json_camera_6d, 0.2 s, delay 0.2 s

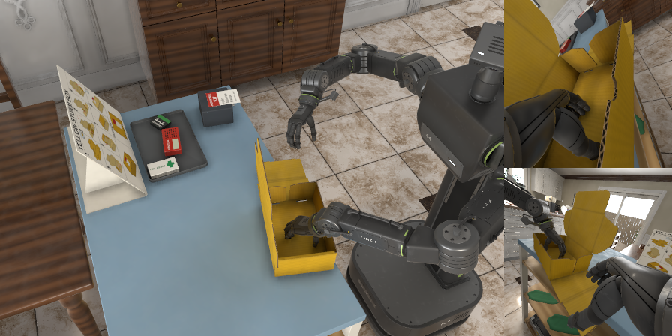R 171 -84 1581, 17 93 31, -74 33 -59, 66, tips 13 0 104, 18 78 106, 3 78 105, -11 79 102, -23 78 91. L 152 203 1443, 5 69 73, 79 42 -45, 59, tips 12 -3 104, 17 -75 105, 3 -75 105, -10 -76 102, -23 -77 91. Base. Camera 2046, -1 -67 -74
{"right": {"position": [0.171, -0.084, 1.581], "rotation": [0.655, 0.128, -0.745, -0.736, 0.335, -0.589], "gripper": 0.066, "thumb": [0.013, 0.000, 0.104], "index": [0.018, 0.078, 0.106], "middle": [0.003, 0.078, 0.105], "ring": [-0.011, 0.079, 0.102], "little": [-0.023, 0.078, 0.091]}, "left": {"position": [0.152, 0.203, 1.443], "rotation": [0.614, -0.592, 0.521, 0.788, 0.421, -0.450], "gripper": 0.059, "thumb": [0.012, -0.003, 0.104], "index": [0.017, -0.075, 0.105], "middle": [0.003, -0.075, 0.105], "ring": [-0.010, -0.076, 0.102], "little": [-0.023, -0.077, 0.091]}, "base": [0.000, 0.000, 0.000]}

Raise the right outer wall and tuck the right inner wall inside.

{"right": {"position": [0.181, -0.085, 1.645], "rotation": [0.400, 0.064, -0.914, -0.906, 0.180, -0.384], "gripper": 0.066, "thumb": [0.013, 0.000, 0.104], "index": [0.018, 0.079, 0.105], "middle": [0.003, 0.078, 0.105], "ring": [-0.011, 0.079, 0.102], "little": [-0.023, 0.080, 0.090]}, "left": {"position": [0.153, 0.208, 1.448], "rotation": [0.614, -0.592, 0.521, 0.786, 0.405, -0.466], "gripper": 0.060, "thumb": [0.013, -0.004, 0.104], "index": [0.018, -0.076, 0.105], "middle": [0.003, -0.076, 0.105], "ring": [-0.010, -0.076, 0.102], "little": [-0.024, -0.077, 0.090]}, "base": [0.000, 0.000, 0.000]}
